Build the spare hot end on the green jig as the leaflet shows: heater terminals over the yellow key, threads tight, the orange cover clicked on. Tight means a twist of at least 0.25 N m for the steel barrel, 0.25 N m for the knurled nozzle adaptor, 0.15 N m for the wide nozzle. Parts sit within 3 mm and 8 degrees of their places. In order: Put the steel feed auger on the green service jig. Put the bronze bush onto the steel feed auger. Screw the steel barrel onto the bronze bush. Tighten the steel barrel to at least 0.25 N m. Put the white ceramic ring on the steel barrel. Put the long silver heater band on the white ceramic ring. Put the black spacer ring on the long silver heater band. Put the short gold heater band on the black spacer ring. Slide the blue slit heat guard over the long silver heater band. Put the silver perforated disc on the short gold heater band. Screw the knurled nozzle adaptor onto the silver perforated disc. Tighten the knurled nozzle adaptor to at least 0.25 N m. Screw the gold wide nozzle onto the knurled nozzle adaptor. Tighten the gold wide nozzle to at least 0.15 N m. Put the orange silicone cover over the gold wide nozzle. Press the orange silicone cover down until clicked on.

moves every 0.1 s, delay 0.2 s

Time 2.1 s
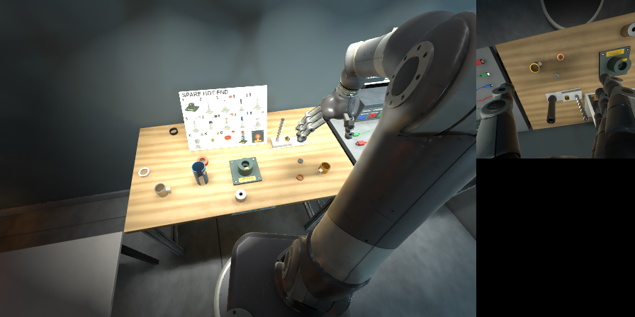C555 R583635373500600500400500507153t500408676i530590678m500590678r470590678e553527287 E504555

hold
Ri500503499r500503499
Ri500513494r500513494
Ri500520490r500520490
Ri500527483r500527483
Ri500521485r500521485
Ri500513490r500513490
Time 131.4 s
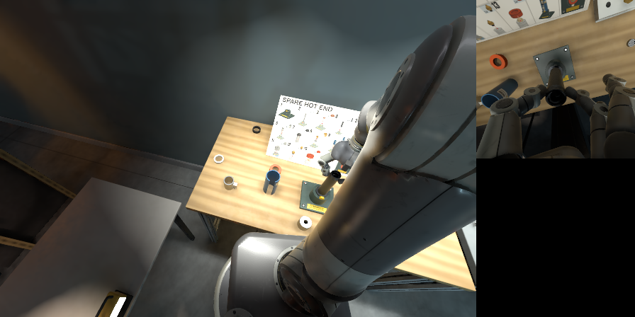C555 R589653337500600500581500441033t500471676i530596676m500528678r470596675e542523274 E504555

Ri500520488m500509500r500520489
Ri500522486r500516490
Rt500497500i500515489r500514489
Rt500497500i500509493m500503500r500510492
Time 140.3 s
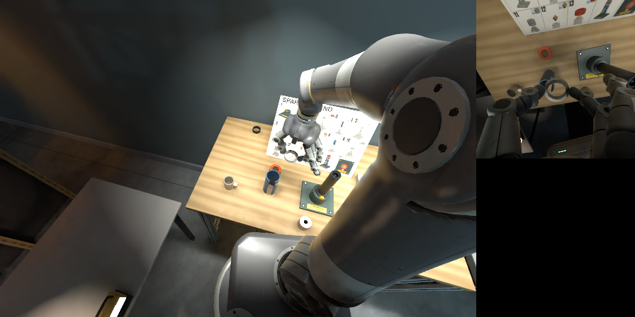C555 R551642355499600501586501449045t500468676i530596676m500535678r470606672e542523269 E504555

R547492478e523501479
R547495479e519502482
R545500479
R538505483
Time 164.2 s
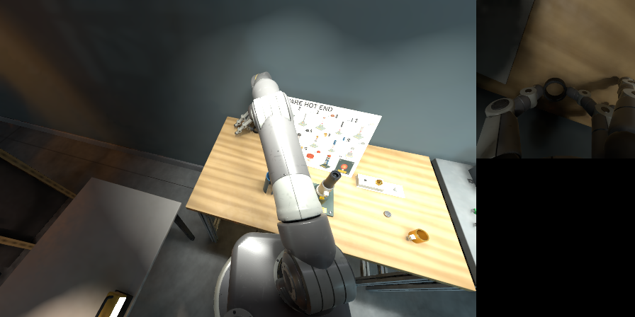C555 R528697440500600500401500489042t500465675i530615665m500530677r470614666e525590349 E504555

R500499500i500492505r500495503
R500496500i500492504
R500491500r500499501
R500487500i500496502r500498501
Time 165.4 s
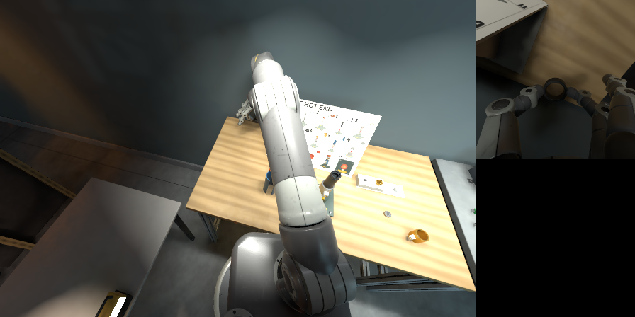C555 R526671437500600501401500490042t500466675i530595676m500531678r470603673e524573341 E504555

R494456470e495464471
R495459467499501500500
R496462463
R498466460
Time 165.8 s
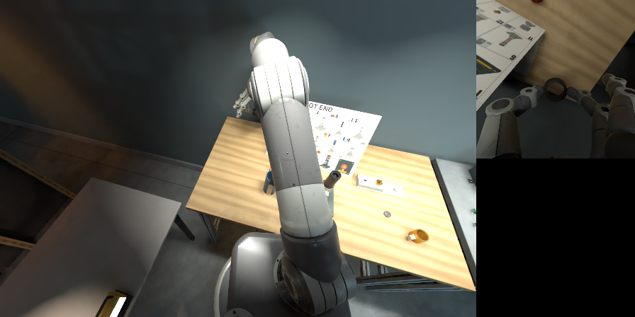C555 R524653427500600501400500490042t500466675i530595676m500531678r470606672e522557329 E504555

R500469457
R502472455499501500500
R505475453
R509479451498501499500
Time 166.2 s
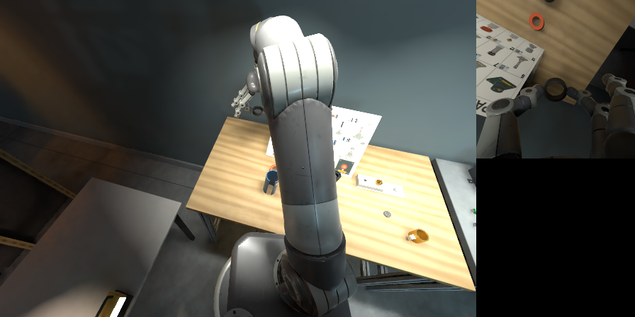C555 R523635408500600501400500491042t500466675i530595676m500531678r470606672e523541311 E504555

R513483451498501499500
R518487452
R522490452499501500500
R526494454
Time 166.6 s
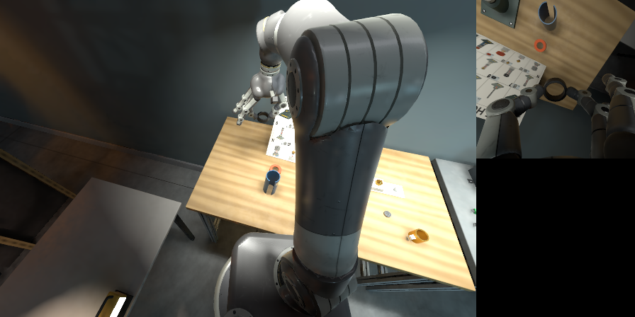C555 R526625387500600502400500492042t500466675i530595676m500531678r470606672e530529291 E504555

R529497456498501500500
R533501458
R537504461499501499500
R540506465499501499500
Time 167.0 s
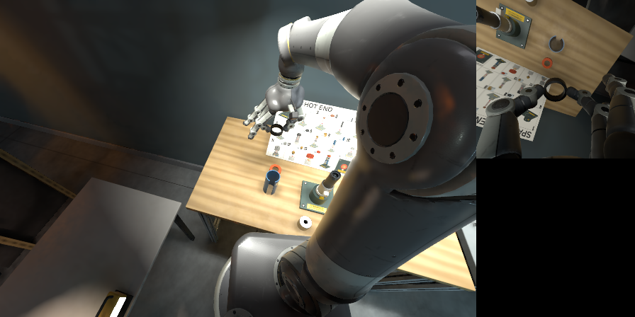C555 R538622366500600502400500493042t500466675i530595676m500531678r470606672e541523271 E504555

R542508468
R544511472499501500500e514502480
R546513475499502500500e512502485
R546515478
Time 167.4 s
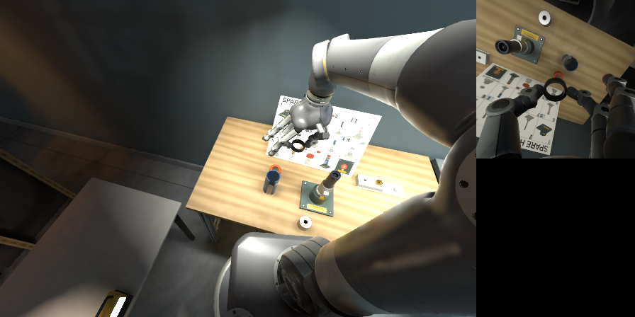C555 R555625350500600501400500494042t500466675i530595676m500531678r470606672e549522257 E504555

R546517481499501499500
R544519486
R541521489
R529518493
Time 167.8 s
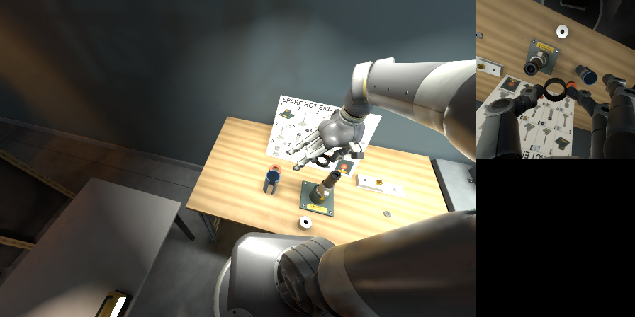C555 R575631340499600501400499496042t500466675i530595676m500531678r470606672e553523252 E504555

R517514497500501499500
R508510499
R502506500
hold
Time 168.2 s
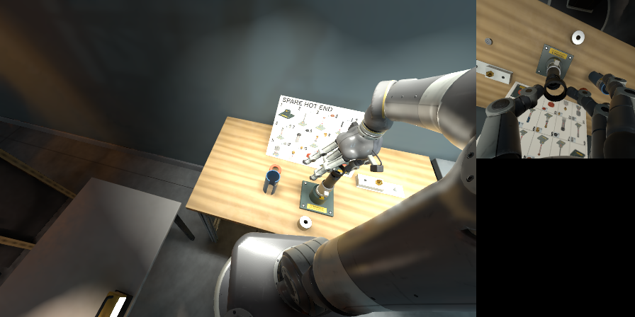C555 R588639337499600500400499496042t500466675i530595676m500531678r470606672e550522260 E504555

hold
hold
hold
R500503499501500499500
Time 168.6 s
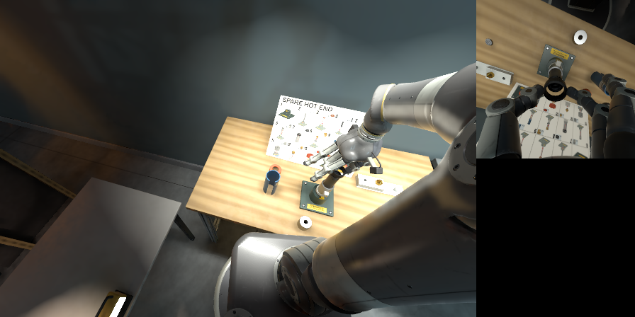C555 R589641337500600500400500497042t500466675i530595676m500531678r470606672e550522261 E504555

R500507499
R500508499
R500508500
R500509500
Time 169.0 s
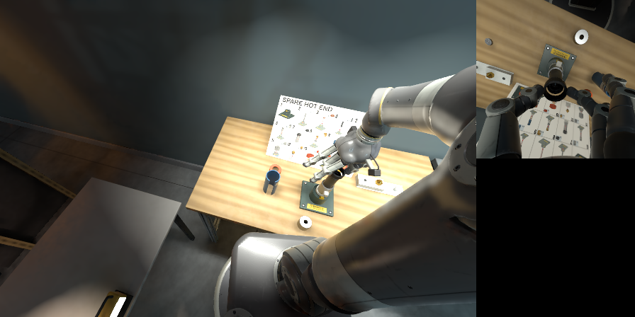C555 R589643337501600501400501497042t500466675i530595676m500531678r470606672e550522261 E504555

R500512500
R500520500501500500500
R500527500
R500528500
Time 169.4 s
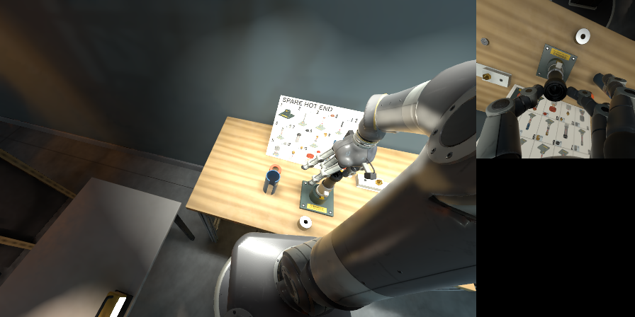C555 R589648337501600501400501497042t500466675i530595676m500531678r470606672e549522265 E504555

R500526500
R500520500
R501512499
R501505499
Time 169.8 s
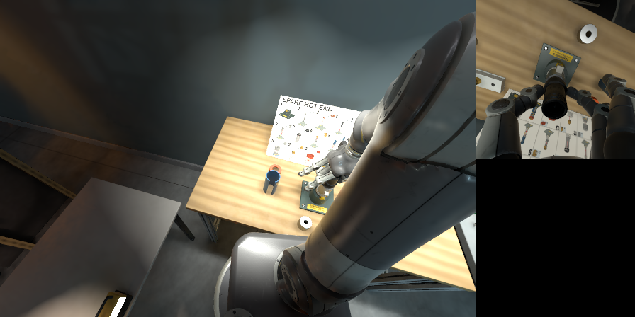C555 R589661337501600501400501497042t500466675i530595676m500531678r470606672e545524277 E504555

hold
R500500500
hold
Rt500507499m500489498r500501499
R500501500t500502499m500496499r500501500
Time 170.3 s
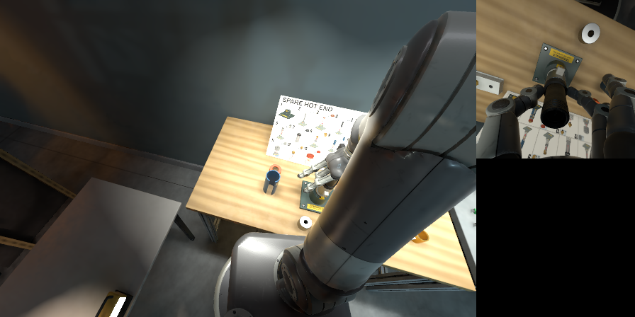C555 R590663337501600502400501497042t500466675i530595676m500531678r470606672e545525280 E504555

Rt500499500m500501500r500501500
Rt500498500m500502500
R500500500t500497500m500503500
Rt500496500m500504500
Rt500494500i500514493m500506500r500508494
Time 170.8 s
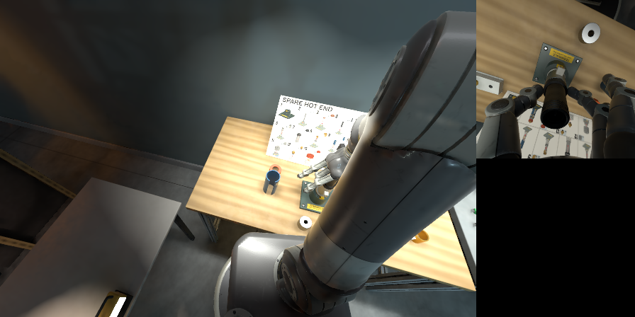C555 R589663337501600502400501497046t500464676i530595676m500533678r470606672e545525280 E504555

Rt500496500i500520489r500514489
Ri500520488r500512491
R500498500i500515489r500510492
R500490500i500510492m500501500
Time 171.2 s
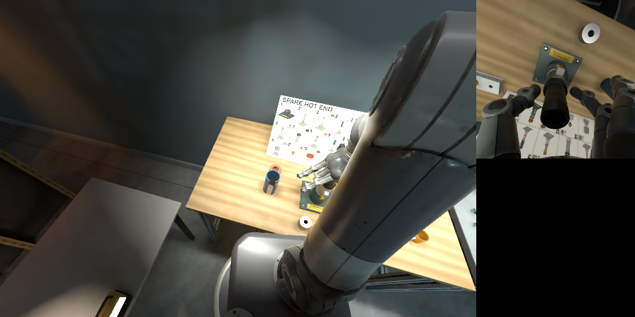C555 R589663337501600502400501497056t500459676i530610668m500539678r470610669e545525280 E504555

R500480500i500507494r500513489
R500467500
R501457499499501500500
R510456495499507500500r500505496
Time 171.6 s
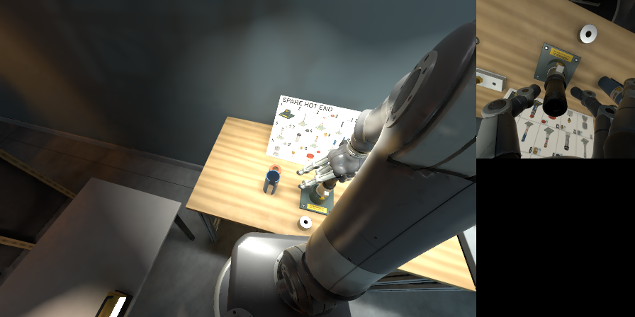C555 R589656337501600502400501497058t500459676i530623658m500539678r470618663e546524275 E504555

R521462490499513500500i500501499r500504496
R534477485499518501500r500502498
R544492480499521501500
R549501478499522500500
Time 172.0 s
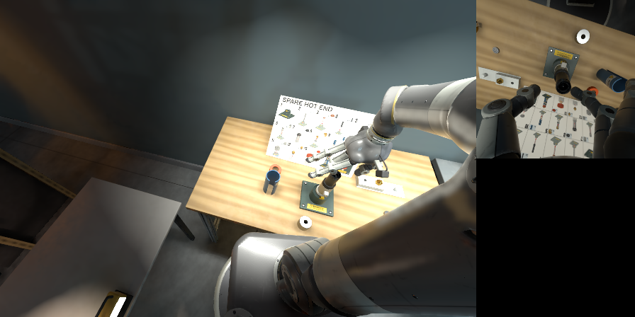C555 R596638334501600502401501510058t500459676i530624657m500540678r470624657e551522258 E504555

R548506478499522500500
R548509478500522500500
R547511478500522500500e500507549
R547513478500522500500
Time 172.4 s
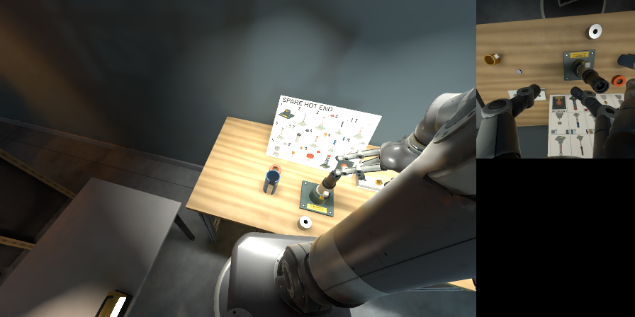C555 R617639324500600501410500543058t500459676i530625657m500540678r470625657e550523266 E504555

R546515479500522499500
R546518478500522499500
R545520479500521500500
R544522479500521500500
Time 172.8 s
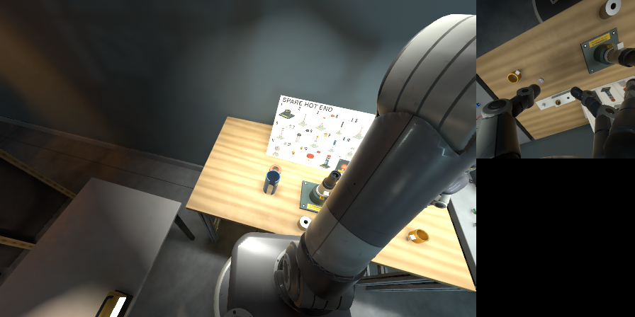C555 R638646314500600501430499571058t500459676i530625657m500540678r470625657e553528288 E504555

R543523480500521499500e535525530
R541526480501522499500e537528526
R539529482501522499500
R537533483500521499500
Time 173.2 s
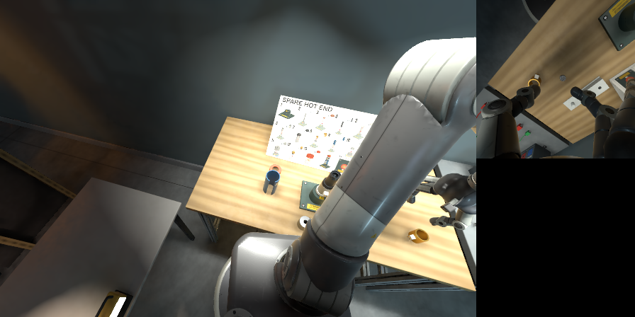C555 R658656305499600501457499590058t500459676i530625657m500540678r470625657e569538305 E504555

R534536484500521499500
R527539488501521499500
R519540491501519498500e526530512
R510533495501514498500e516524511
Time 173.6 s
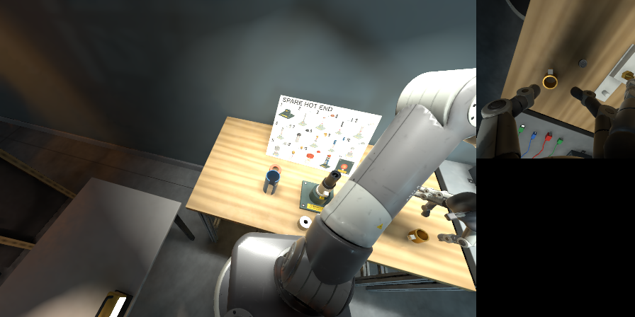C555 R672669298499600501486499599058t500459676i530625657m500540678r470625657e587553313 E504555

R504522499501509499500
R501510500501505499500
hold
hold
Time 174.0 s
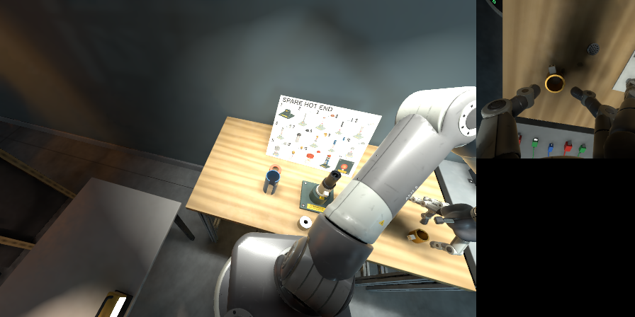C555 R678684295500600502510498600058t500459676i530625657m500540678r470625657e597564317 E504555

hold
hold
R499506500
R499512500
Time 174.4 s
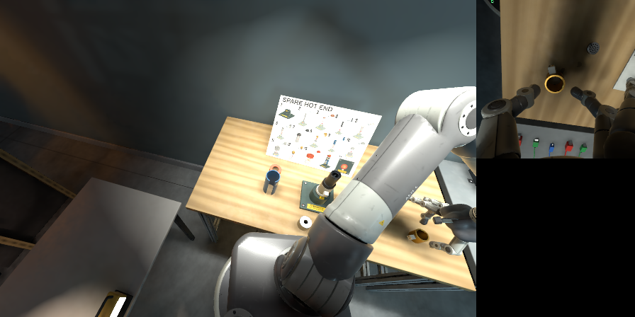C555 R678684295500600503510497599058t500459676i530625657m500540678r470625657e596564317 E504555

R499516500499500500500
R499516500
R499513500500500500500
R499508500
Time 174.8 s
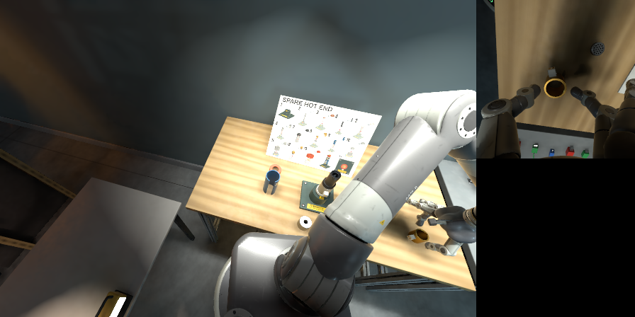C555 R678689296500600502510498599058t500459676i530625657m500540678r470625657e598566318 E504555

R500504500
hold
hold
hold
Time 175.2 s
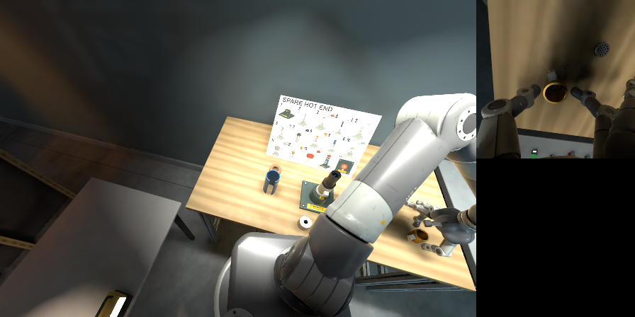C555 R678692295500600502510498599058t500459676i530625657m500540678r470625657e599568319 E504555

Rt500505500m500495500
R500501500
Rm500495500
R500501499t500505500m500495500
R500501499m500495500
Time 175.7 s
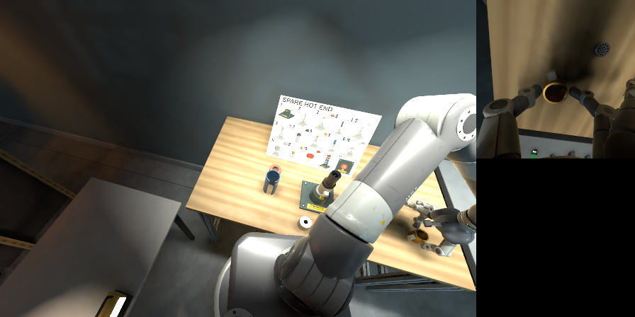C555 R678693295500600502510498599050t500462676i530625657m500536678r470625657e599568319 E504555

R499502500t500504500m500495500
Rt500504500m500501500
R500501500t500502500i500499501m500496499r500499501
Rt500506498i500495505m500489497r500494505
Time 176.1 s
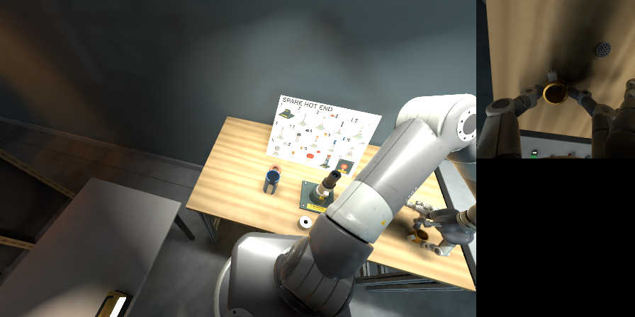C555 R678693295500600502510498599043t500466676i530625657m500532678r470625657e600569319 E504555

Rt500510497i500493506m500482495r500493506
Ri500493506m500482495r500492506
R500500499t500511497i500492506m500482495r500492506
Ri500492506r500492506
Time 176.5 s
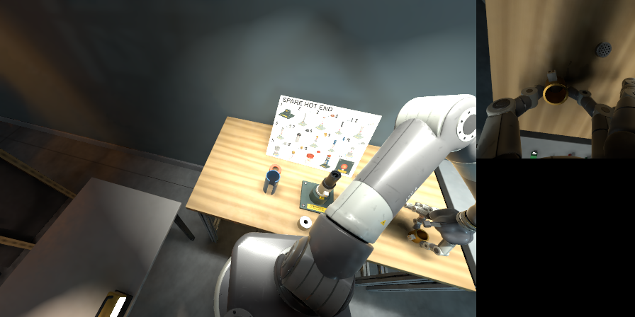C555 R678693295500600502510498599040t500467675i530619662m500531678r470619662e600569319 E504555

Ri500492506r500492505
R500498500i500492505r500492505
R500494500i500493504r500492505
R499489500501499500500i500495503r500492505
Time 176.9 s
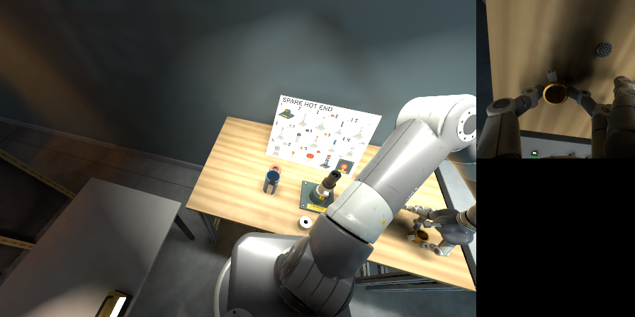C555 R678693295500600502510498599040t500467675i530611668m500530678r470611668e600569318 E504555

R498486501501498500500i500494503r500492505
R493479503500495500500e488487500
R485471507500491500500
R477465512500489500500i500495502r500499500
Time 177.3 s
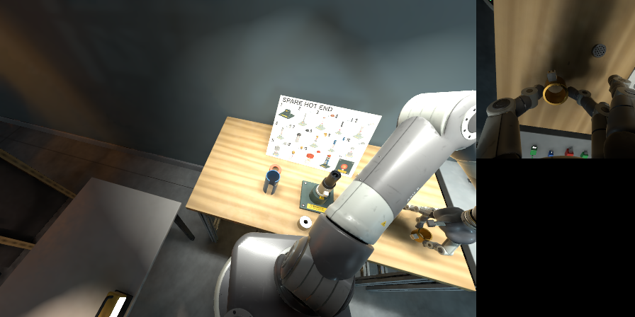C555 R677688295500600503508497600040t500467675i530602673m500530678r470600675e598566317 E504555

R470464514500487500500
R466465516500486501500i500495502
R464466517499486501500r500498501e459471491
R463467517499486501500e458473489
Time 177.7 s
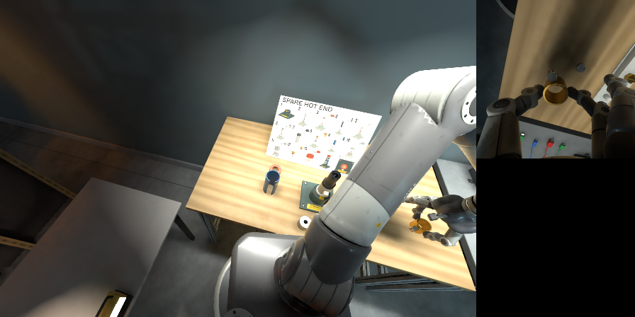C555 R668675300501600503492497600040t500467675i530597675m500530678r470597675e586553315 E504555

R461468519500486501500e459473482
R461470519500486501500
R460471519499486501500
R461472519499487501500
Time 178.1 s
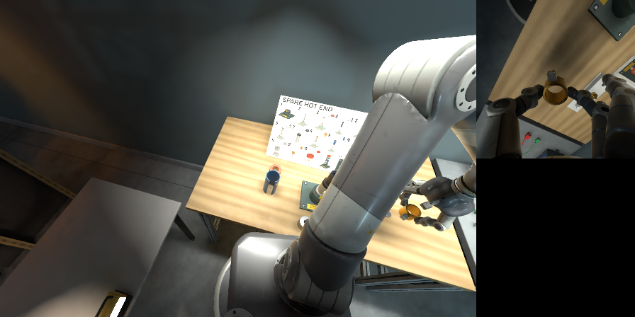C555 R649659308500600503468497595040t500467675i530594676m500530678r470596676e567540308 E504555

R462474518500487501500e471481467
R464477517500487501500
R466479516499489501500
R468481515499490501500
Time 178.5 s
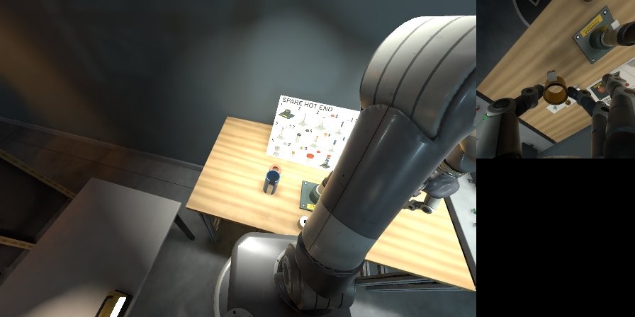C555 R634648316500600503451497587040t500467675i530594676m500530678r470596676e551529294 E504555

R469482515500489501500e504490448
R467483515500489501500
R466483516500489501500e516497450
R462484519500488501500e512500465
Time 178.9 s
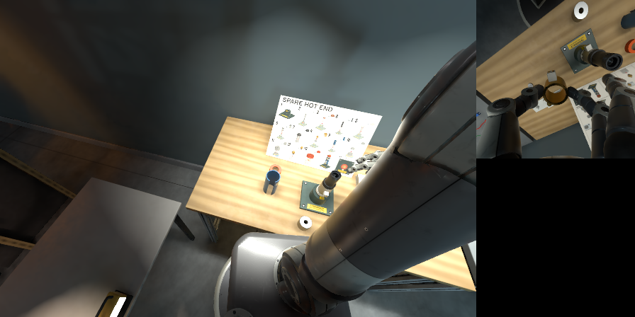C555 R617639323499600503435497576040t500467675i530594676m500530678r470596676e548523272 E504555

R457486521499487501500
R455493521500487501500
R461501518500488501500
R474509512500490501500
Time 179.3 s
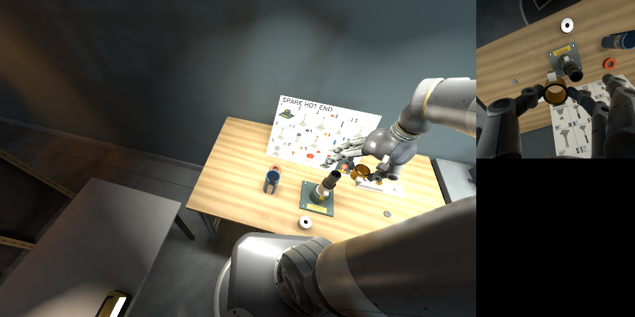C555 R600633332498600502421497562040t500467675i530594676m500530678r470596676e554523254 E504555

R487513507500493500500
R495511502
R499506500
R500501500501500501500
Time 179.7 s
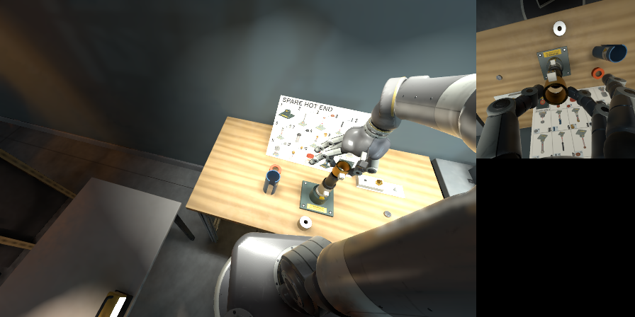C555 R590637336498600501414498551040t500467675i530594676m500530678r470596676e553523255 E504555

R500500500
hold
hold
R500503501498499500500
